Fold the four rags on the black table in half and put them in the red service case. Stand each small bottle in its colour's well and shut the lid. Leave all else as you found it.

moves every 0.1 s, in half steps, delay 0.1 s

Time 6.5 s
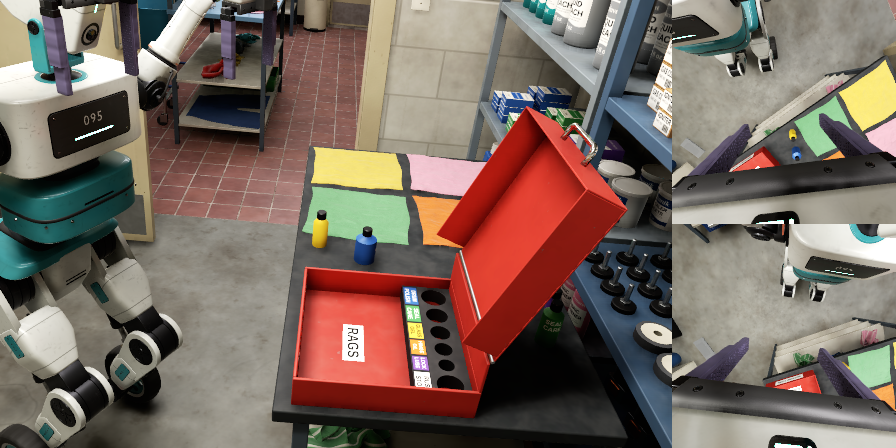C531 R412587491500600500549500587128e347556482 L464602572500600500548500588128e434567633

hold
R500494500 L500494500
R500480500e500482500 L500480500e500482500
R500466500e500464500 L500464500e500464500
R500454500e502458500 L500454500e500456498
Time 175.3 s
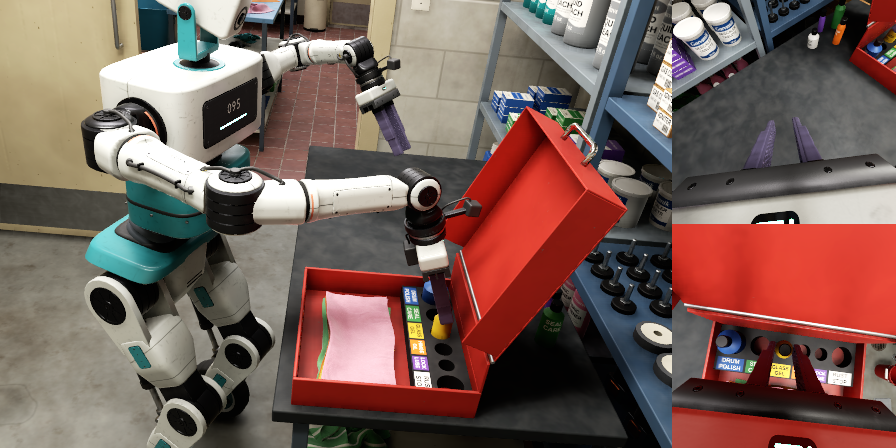C531 R568676468534594499499499400032e474611445 L558654599550581470448500414032e483620679

R478444501
R468440497
R458444492
R441462482
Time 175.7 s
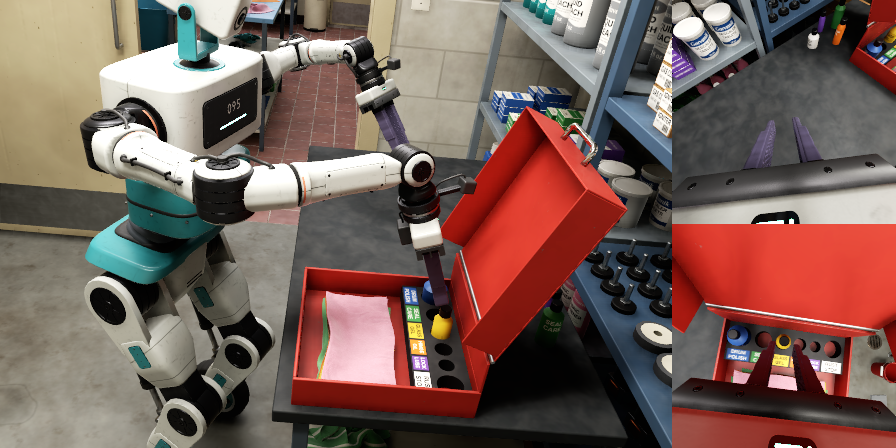C531 R563665468534594499498499400032e470606441 L558654599550581470448500414032e483620679

R427478473502500502500
R421486471502500504500
R419490471
R419490471500500504500
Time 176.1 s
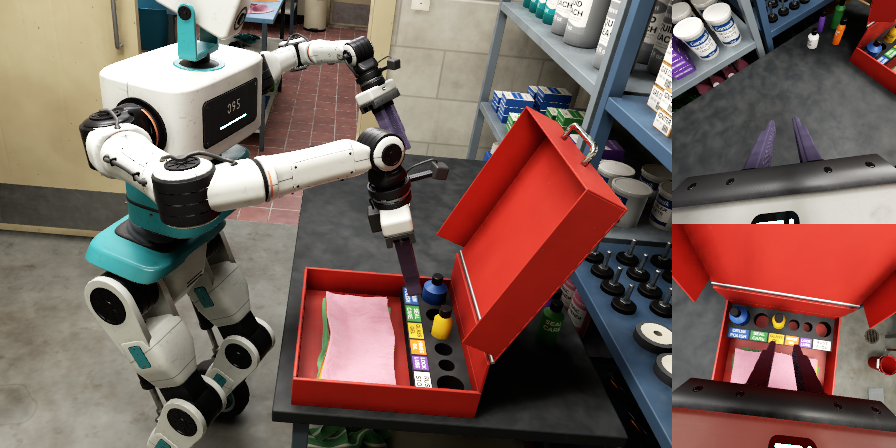C531 R548658463534594499498500400032e458603431 L558654599550581470448500414032e483620679

R419490469
R421490467500502506500
R421492465502504506500
R426496459502506508500
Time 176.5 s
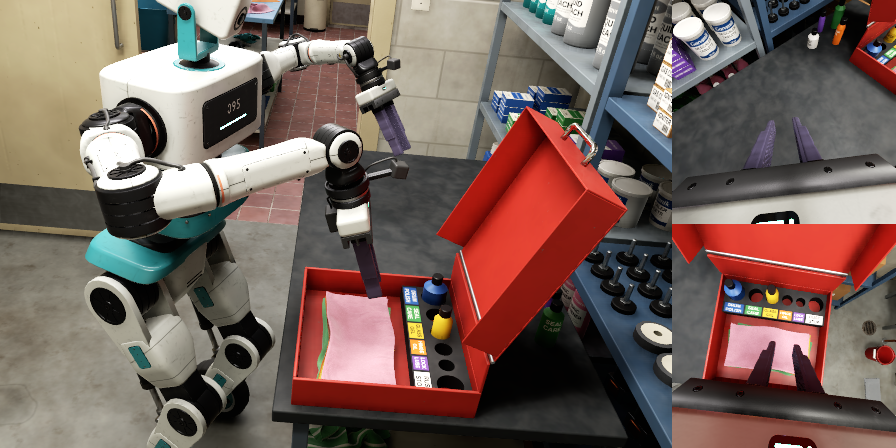C531 R530656456532595499498499400032e443603423 L558654599550581470448500414032e483620679

R426500453502508510500
R428500451502510510500
R428500451500510510500
R428500451500510510500
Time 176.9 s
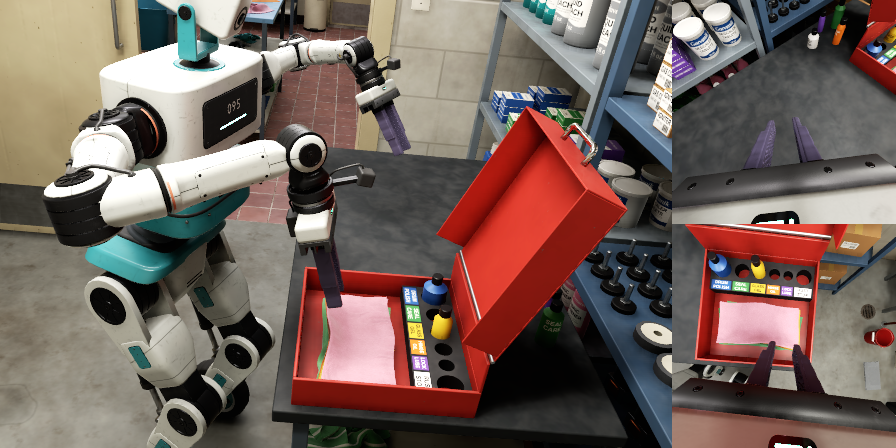C531 R514655446526596498492500400032e428604418 L558654599550581470448500414032e483620679

R428500451502510508500e434504493
R434500455502510508500e444500498
R444500462500508508500
R459502472500506506500
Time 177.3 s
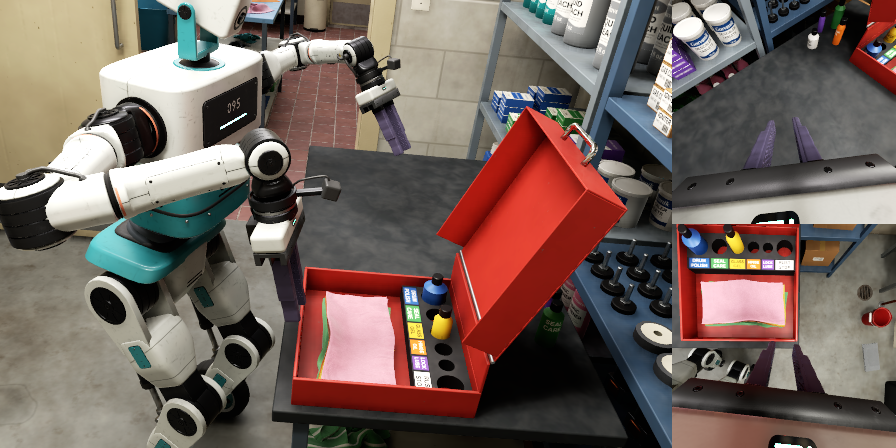C531 R498655435521598497484500401032e414605417 L558654599550581470448500414032e483620679

R473500481500504504500
R484500489
hold
hold
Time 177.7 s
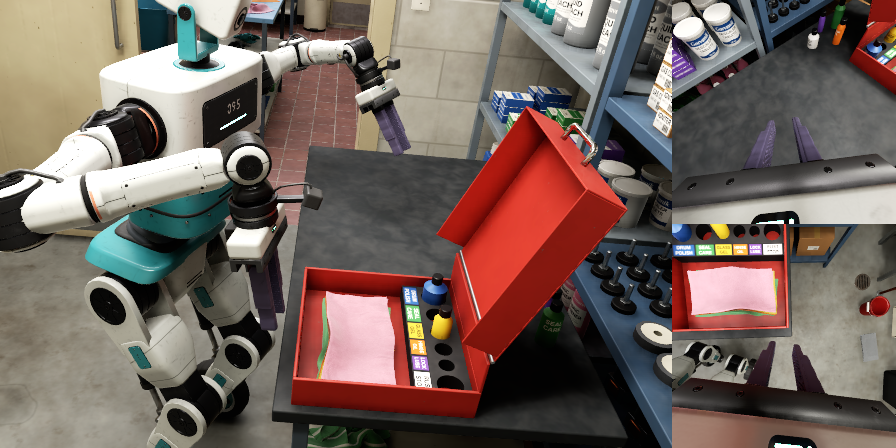C531 R491655431517598496481500402032e408607417 L558654599550581470448500414032e483620679

hold
B500500496
B502500485
B504500469
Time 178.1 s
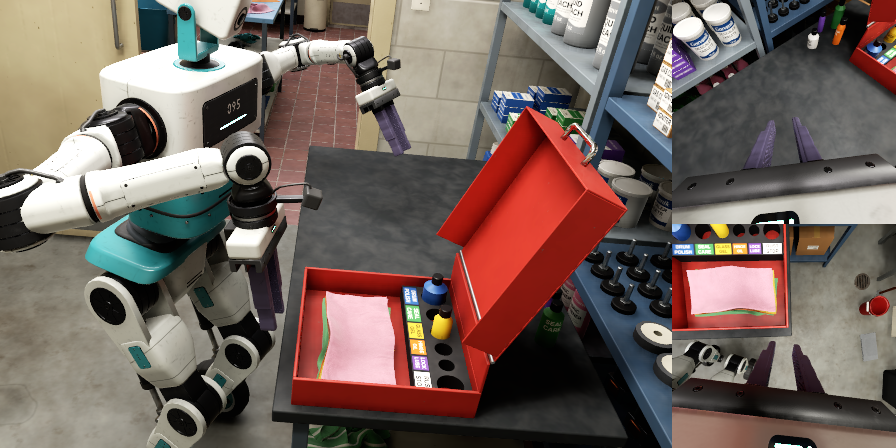C531 R491655430517598496481500402032e408607417 L558654599550581470448500415032e484620679

R500502498 B506500454
R498502498 L500500496 B507500442
B507499435
L500500498 B507499433
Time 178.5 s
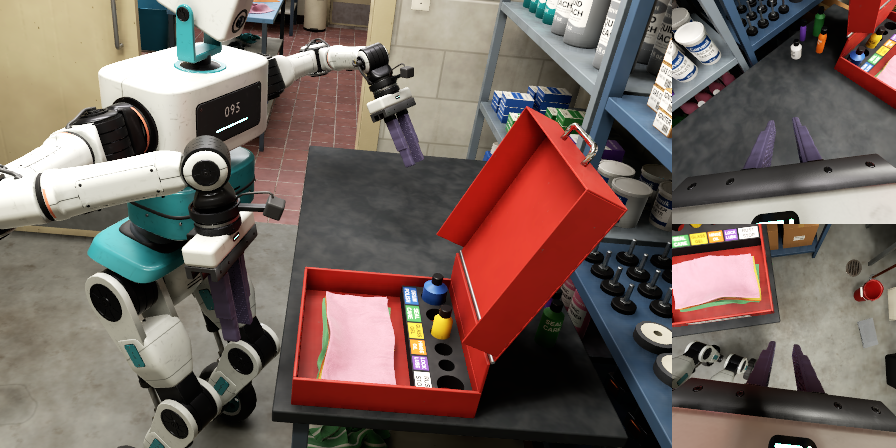C531 R476655422517598494468499405032e392607419 L565654580545581464437500422032e502620669

B508500435
B507500440
B506500450
B504499463
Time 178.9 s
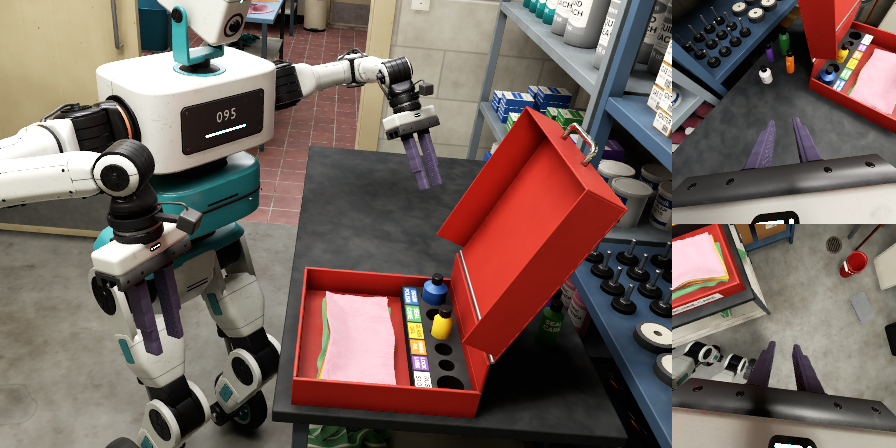C531 R451655413515598491450500414032e368607427 L570654549537582455423500436032e527619649

L500500502 B502500478
R502498500
R504498502 L502500504
hold
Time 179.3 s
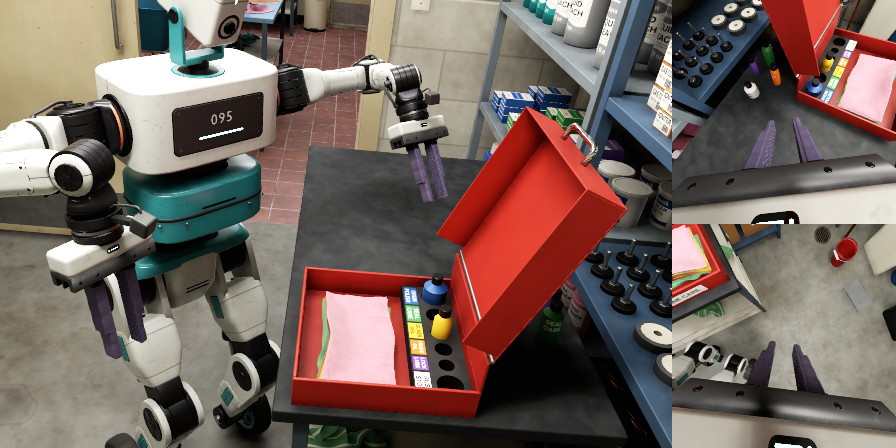C531 R441655411515598490443500418032e360607432 L570654538534582453418500442032e535620641

hold
hold
hold
L514506495500500500508
